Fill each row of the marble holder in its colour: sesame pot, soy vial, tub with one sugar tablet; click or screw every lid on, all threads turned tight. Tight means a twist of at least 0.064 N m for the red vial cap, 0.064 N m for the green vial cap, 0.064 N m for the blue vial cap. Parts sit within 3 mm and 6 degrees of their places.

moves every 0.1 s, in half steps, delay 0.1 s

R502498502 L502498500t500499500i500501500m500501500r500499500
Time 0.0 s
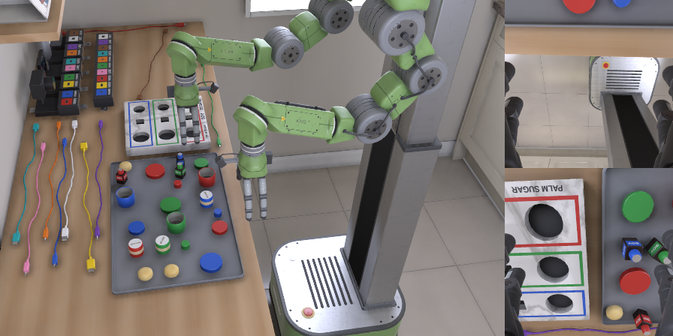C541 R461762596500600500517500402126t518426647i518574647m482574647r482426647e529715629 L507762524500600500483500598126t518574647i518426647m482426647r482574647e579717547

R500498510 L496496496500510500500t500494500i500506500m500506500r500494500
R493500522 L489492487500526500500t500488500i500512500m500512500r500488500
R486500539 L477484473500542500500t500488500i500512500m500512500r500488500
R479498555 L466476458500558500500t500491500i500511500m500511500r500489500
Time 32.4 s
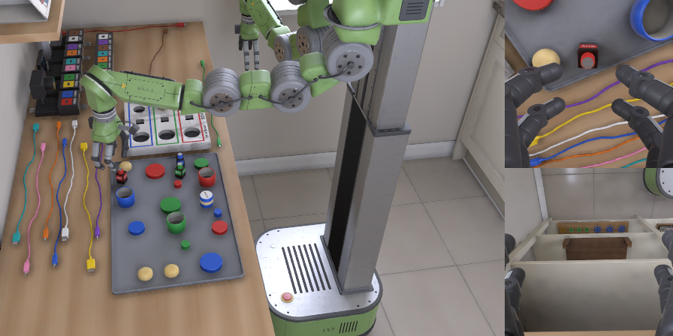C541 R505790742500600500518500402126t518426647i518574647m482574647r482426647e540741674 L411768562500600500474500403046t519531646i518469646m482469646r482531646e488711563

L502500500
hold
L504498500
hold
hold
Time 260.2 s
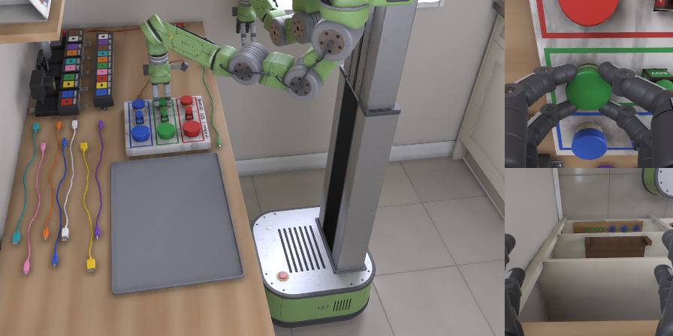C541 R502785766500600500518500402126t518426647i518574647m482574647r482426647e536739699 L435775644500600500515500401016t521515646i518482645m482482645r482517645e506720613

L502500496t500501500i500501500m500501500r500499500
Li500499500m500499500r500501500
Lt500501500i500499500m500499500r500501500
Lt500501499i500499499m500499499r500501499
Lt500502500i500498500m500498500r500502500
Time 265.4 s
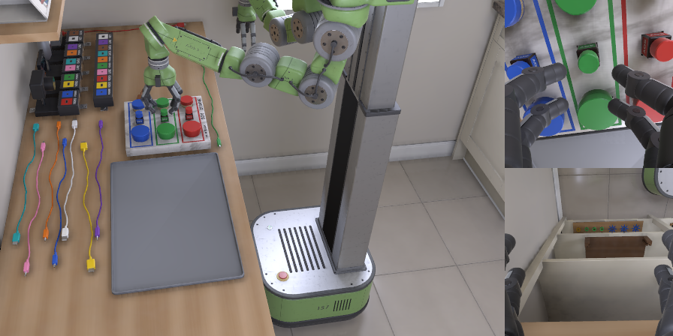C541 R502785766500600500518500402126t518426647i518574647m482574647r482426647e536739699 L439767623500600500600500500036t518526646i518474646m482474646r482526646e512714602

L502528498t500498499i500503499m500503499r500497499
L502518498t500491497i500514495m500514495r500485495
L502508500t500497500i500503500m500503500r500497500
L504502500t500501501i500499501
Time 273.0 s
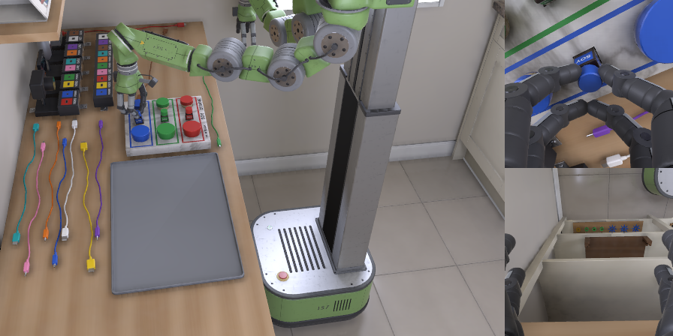C541 R502785766500600500518500402126t518426647i518574647m482574647r482426647e536739699 L415772625500600500470500404013t519515646i518486645m482493643r482506643e490713606

Lt500496499i501506498m500501500
Lt500499500i500502500m500500499r500499500
Lt500501500i500499500m500499500r500500501
L500500498t500501500m500499500r500501500
Lt500502500i500498500m500498501r500502500
Lt500502500i500498500m500497501r500503500
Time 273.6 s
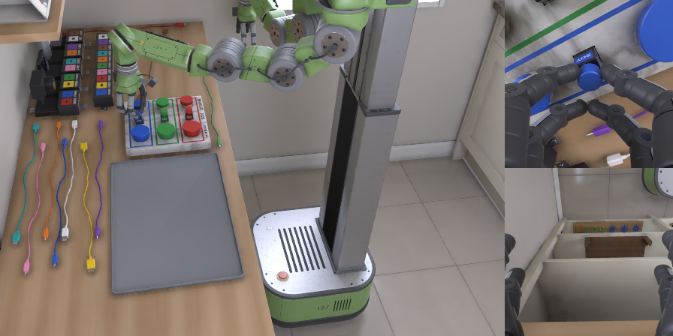C541 R502785766500600500518500402126t518426647i518574647m482574647r482426647e536739700 L415772625500600500470500405017t519517646i518484646m482491643r482507644e490713606

Lt499506500i500494500m500491501r500509501
Lt499510500i500487501m500486502r500516502
Lt499508500i500486501m500486502r500516502
Lt500504500i500492501m500489502r500512502
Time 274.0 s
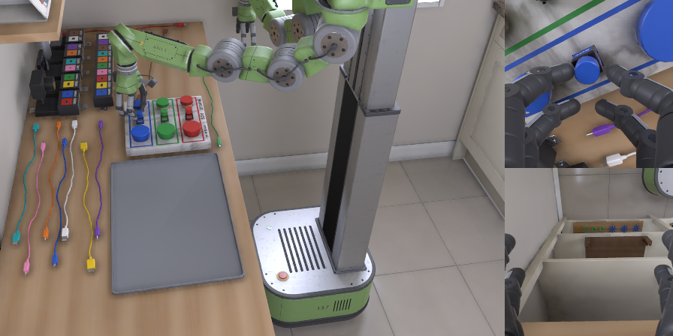C541 R502785766500600500518500402126t518426647i518574647m482574647r482426647e536739699 L415773625500600500471500404036t518526646i518474646m482480645r482520645e490713606

Li500499500
Li500502500
L504496498r500502500
L504486498m500499500r500501500
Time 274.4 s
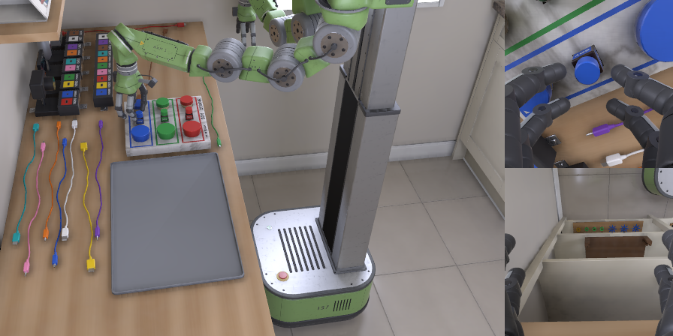C541 R502785766500600500518500402126t518426647i518574647m482574647r482426647e536739699 L415773625500600500471500404038t518527646i518472646m482474647r482526646e490713606

Re500498502 L504472496e496494500
L509456484e502492494
L516448465e507496484
L529460435
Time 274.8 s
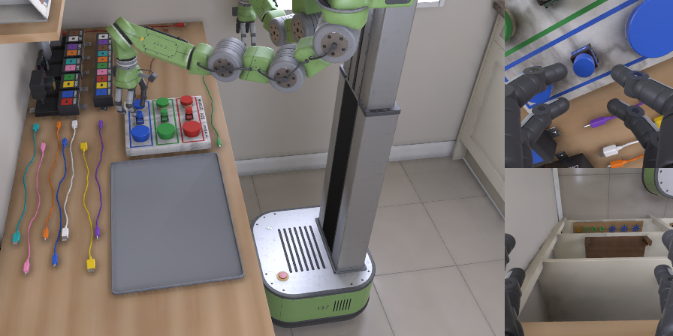C541 R502785766500600500518500402126t518426647i518574647m482574647r482426647e536738699 L416764622500600500471500404038t518527646i518473646m482473647r482527646e491712604

L538478410
L543490398
L545496396
L545500396
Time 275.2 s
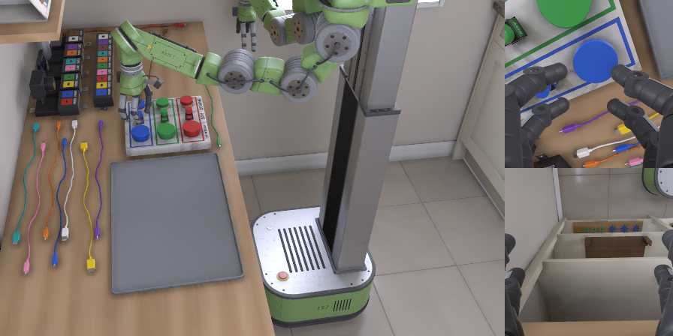C541 R502785766500600500518500402126t518426647i518574647m482574647r482426647e537739699 L424761602499600501471500404038t518527646i518473646m482473647r482527646e499718594

L543500398
L536500412
L529500429
L522500451
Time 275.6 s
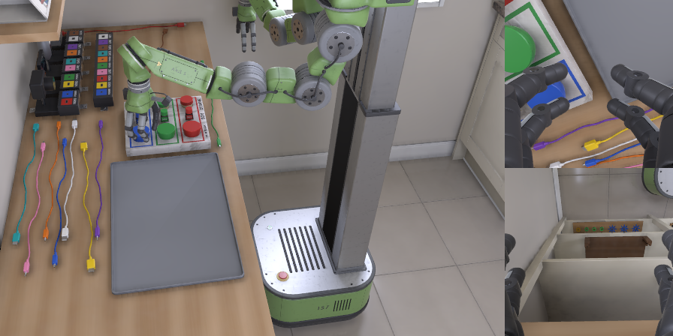C541 R502785766500600500518500402126t518426647i518574647m482574647r482426647e536739699 L431761583499600500471500404038t518527646i518473646m482473647r482527646e506720586

L515498469
L509498484
hold
hold
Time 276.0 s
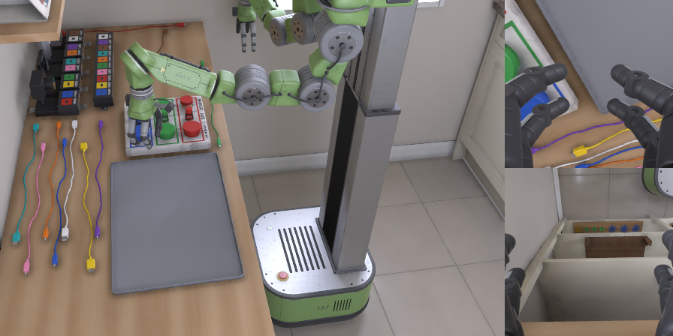C541 R502785766500600500518500402126t518426647i518574647m482574647r482426647e536739699 L433761579500600500471500404038t518527646i518473646m482473647r482527646e507721584

hold
L508500510500490500500t500503500i500497500m500497500r500503500
L513502523500478500500
L522502541500466500500
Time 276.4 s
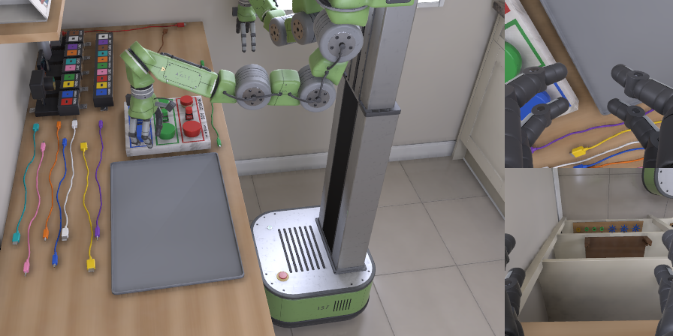C541 R502785766500600500518500402126t518426647i518574647m482574647r482426647e536739699 L434762581500600500478500402041t518529646i518471646m482471647r482528646e508721585

L527502559500456500500
L534502576500452500500r500501500
L540504588500452498500
L542504592500454498500
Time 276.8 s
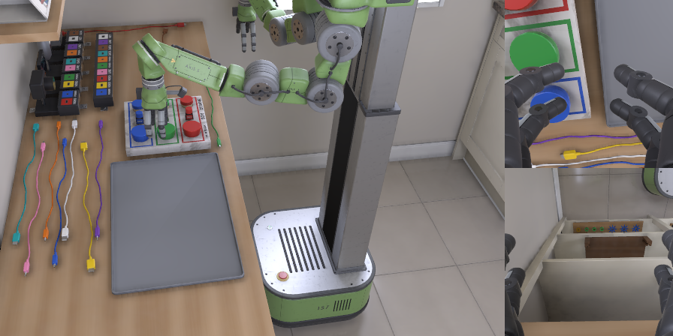C541 R502785766500600500518500402126t518426647i518574647m482574647r482426647e536739699 L441762597500600500512500401043t518530646i518470646m482470647r482530646e516720592

L542504592500454500500
L542504594502452500500
L542504590502452500500e525500529
L536504578502454498500e517508525
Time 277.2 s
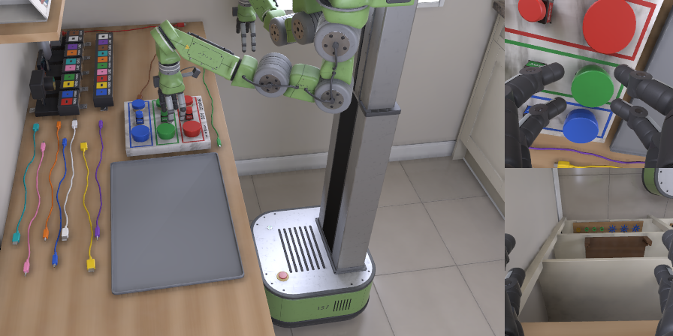C541 R502785766500600500518500402126t518426647i518574647m482574647r482426647e536739699 L450763617500600499546500411044t518530646i518470646m482470647r482530646e523719598

L529504561502454498500e509506520
L520502543500462500500e505504514
L513500527500472500500
L507500512502484500500
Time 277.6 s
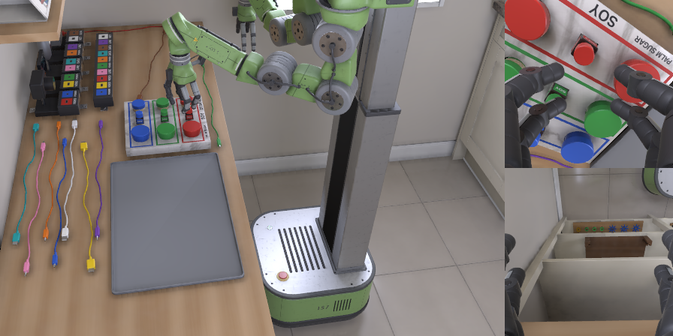C541 R502785766500600500518500402126t518426647i518574647m482574647r482426647e536739699 L455764627500600499569499427044t518530646i518470646m482470647r482530646e525720602

L504498502
hold
hold
L502518498t500498500i500502500m500503500r500497500
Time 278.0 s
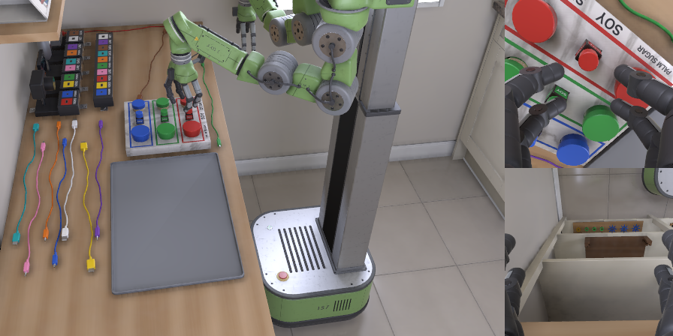C541 R502785766500600500518500402126t518426647i518574647m482574647r482426647e536739699 L455764628500600500571500429044t518530646i518470646m482470647r482530646e525720602

L502534498t500492500i500508500m500509500r500492500
L502536498t500489500i500512500m500512500r500488500
L502528498t500488500i500512500m500512500r500488500
L502516498t500498499i500503499m500504499r500496499
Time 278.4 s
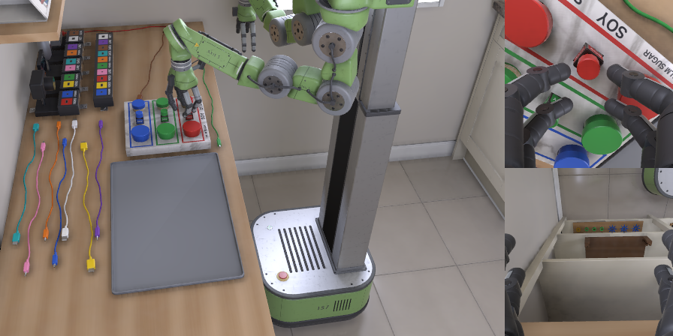C541 R502785766500600500518500402126t518426647i518574647m482574647r482426647e536739699 L455771628500600500571500429024t518519646i518480646m482480647r482520647e526724602

L502508498t500490497i500515495m500515495r500485495
L502504498t500497500i500500501m500503500r500497500
Lt500492498i500511497m500511497r500489497
Lt500484493i500523490m500518491r500483492
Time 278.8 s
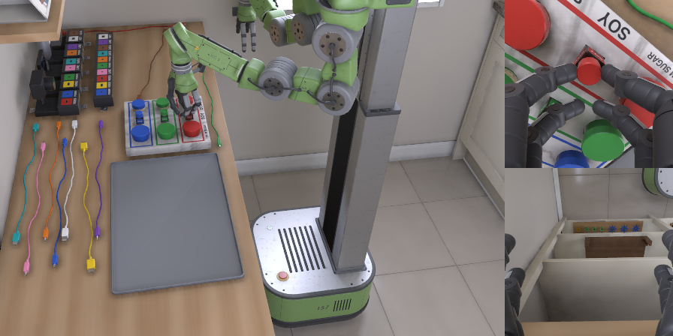C541 R502785766500600500518500402126t518426647i518574647m482574647r482426647e536739699 L455772628500600500571500429018t518516646i518482646m482488645r482512645e526724602

L502500498500502500500t500480490i500531484m500525486r500476486
L500500500500516500500t500484493i500526488m500515492r500485492
L500500502500534500500t500485494i500524490m500512494r500488495
L498500504500554500500t500486495i500522491m500511496r500489496
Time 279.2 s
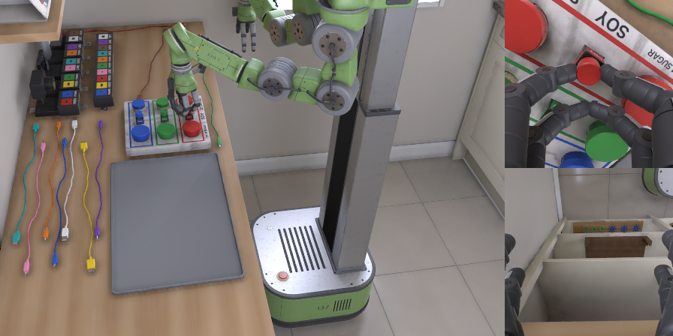C541 R502785766500600500518500402126t518426647i518574647m482574647r482426647e536739699 L454773628500600500561500421015t519515645i518484646m482495642r482506642e525725602

L498500506500568500500t500487495i500520492m500509496r500490496
L498500508500574500500t499488495i500520492m500509496r500492496
L500500508500576500500t499490496i500518493m500507497r500494497
L500498508500576500500t499491497i500515494m500505498r500496498
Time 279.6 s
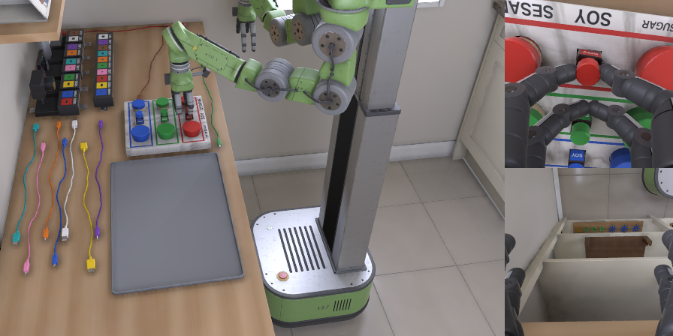C541 R502785766500600500518500402126t518426647i518574647m482574647r482426647e536739699 L453773630501600500513500401016t519515646i518483646m482495643r482506643e523727603

L502498508500572502500t499493498i500514495m500503499r500497499
L504500506502556500500i500513495m500502499r500498499
L504500502500538500500t499493498i500512496m500501500r500499500
L504500500500520500500t500494498i500510497m500501500r500499500
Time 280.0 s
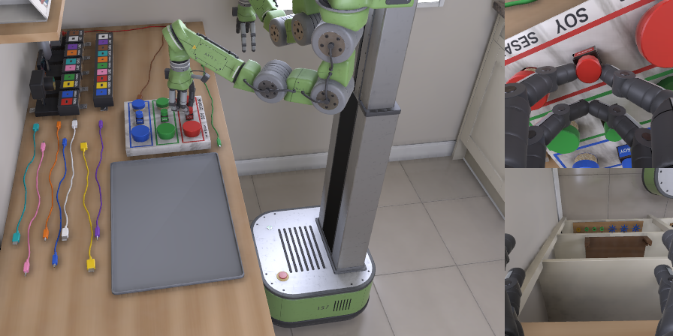C541 R502785766500600500518500402126t518426647i518574647m482574647r482426647e536739699 L453773632500600500472500404016t518515646i518483646m482494643r482507643e522729604

L504500498t500495498i500509497m500499500r500501500
Lt500496498i500507498m500498500r500502500
Lt500497499i500506499m500497501r500503501
Lt500498499i500504499m500498501r500502501
Lt500499500i500502500m500501500r500499500
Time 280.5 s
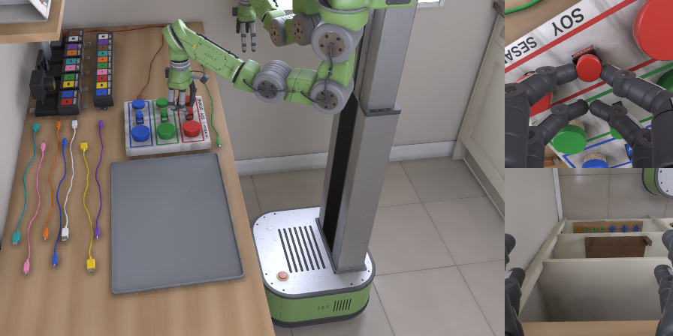C541 R502785766500600500518500402126t518426647i518574647m482574647r482426647e536739699 L453773632500600500469500405017t519516646i518483646m482491644r482510644e522729604

Lt500501500i500500499
Li500499500m500500499r500500499
L502498498t500502500i500498500m500498500r500502500
L502498498t500502500i500498500m500497500r500503500
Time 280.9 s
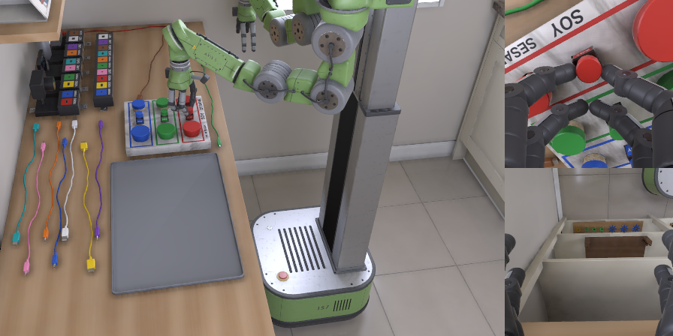C541 R502785766500600500518500402126t518426647i518574647m482574647r482426647e536739699 L453773632501600500469500405020t519517647i518481646m482492644r482509643e522729604

Lt500506500i500494500m500491501r500508501
Lt500509500i500491500m500485502r500514502
Lm500485502r500514502
Li500496500m500489502
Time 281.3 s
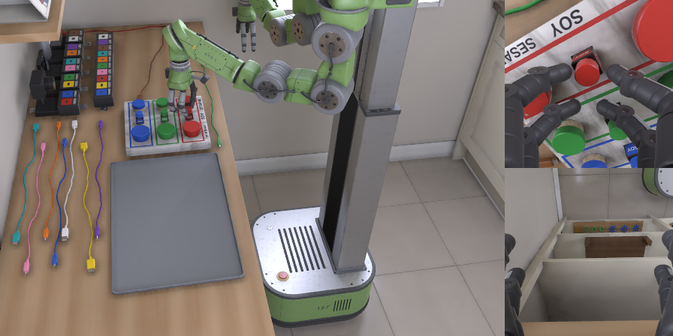C541 R502785766500600500518500402126t518426647i518574647m482574647r482426647e536739699 L453773632501600500469500405033t519524647i518475646m482482645r482518645e523729604

Lm500494501r500506501
hold
L502496498
L502484498
L502472496m500499500
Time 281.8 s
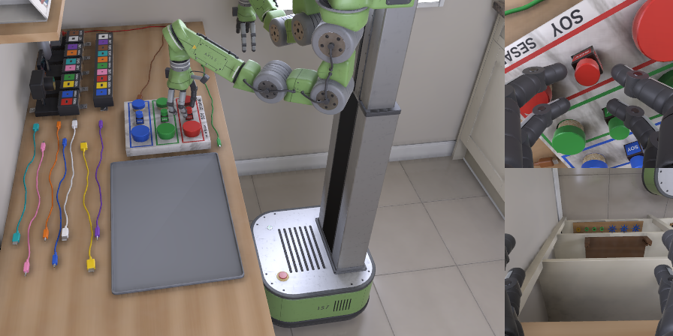C541 R502785766500600500518500402126t518426647i518574647m482574647r482426647e536739699 L453772632501600500469500405038t519527647i518473646m482474646r482526646e522728604

L503458482
L504450462
L503458432
L503476404
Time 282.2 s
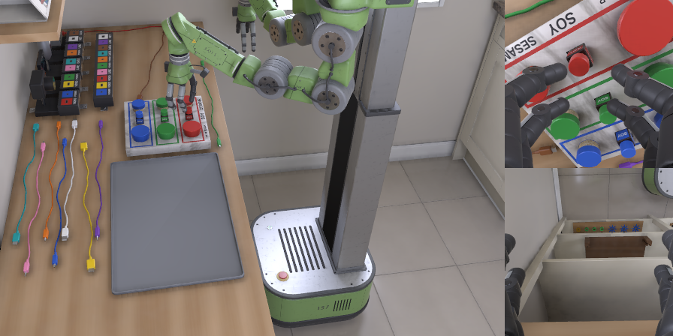C541 R502785766500600500518500402126t518426647i518574647m482574647r482426647e536739699 L453764628500600500469500405038t519527647i518473646m482473646r482526646e523724603

L503490390
L503496388
L503498390
L503500394
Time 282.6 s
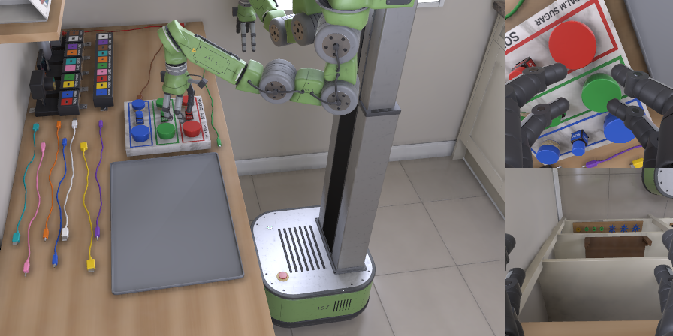C541 R502785766500600500518500402126t518426647i518574647m482574647r482426647e536739699 L453761606500600500469500405038t519527647i518473646m482473646r482526646e525723594

L502500408
L501500426
L503498446
L504498464
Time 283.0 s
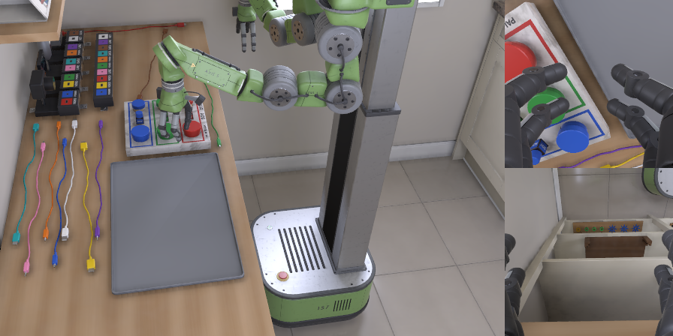C541 R502785766500600500518500402126t518426647i518574647m482574647r482426647e536739700 L453761585501600500469500405038t519527647i518473646m482473646r482526646e526723587

L503500484
L502500496
hold
hold
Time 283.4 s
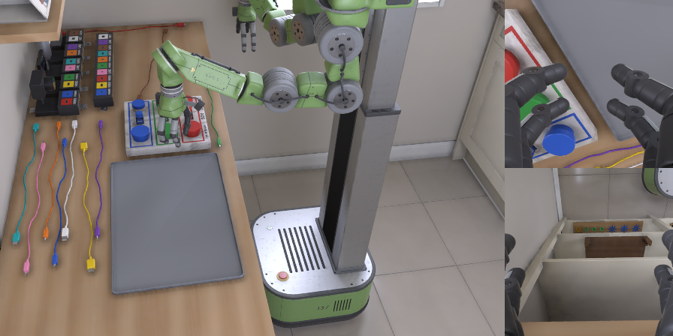C541 R502785766500600500518500402126t518426647i518574647m482574647r482426647e536739700 L453761582500600500469500405038t519527647i518473646m482473646r482526646e526724587

hold
hold
hold
hold
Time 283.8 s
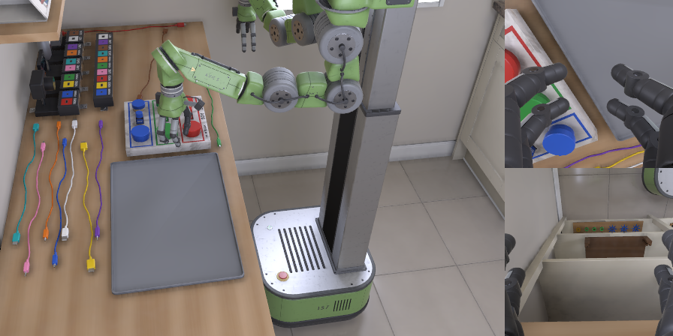C541 R502785766500600500518500402126t518426647i518574647m482574647r482426647e536739700 L453761582500600500469500405038t519527647i518473646m482473646r482526646e526724587

hold
hold
L502498498
hold
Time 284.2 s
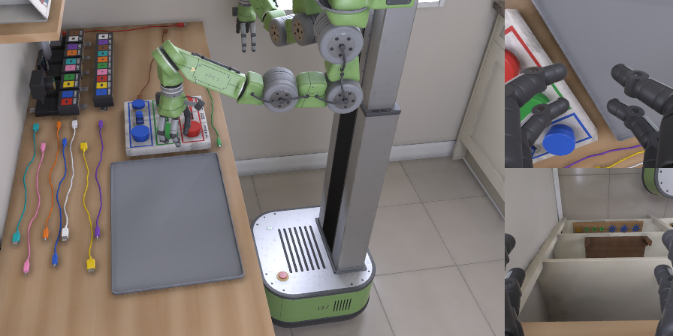C541 R502785766500600500518500402126t518426647i518574647m482574647r482426647e536739700 L453761582500600500469500405038t519527647i518473646m482473646r482526646e526724587

done
